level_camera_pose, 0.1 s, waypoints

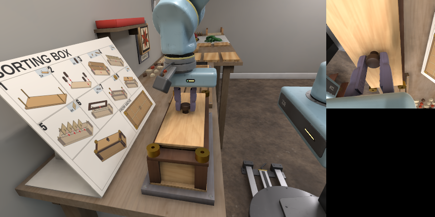R 30 193 389, 0 100 0, -97 0 22, 22. Base. Camera 297, -3 46 89, 100 7 0
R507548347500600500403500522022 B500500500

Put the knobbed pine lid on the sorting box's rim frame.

R507550347499600499403499523000
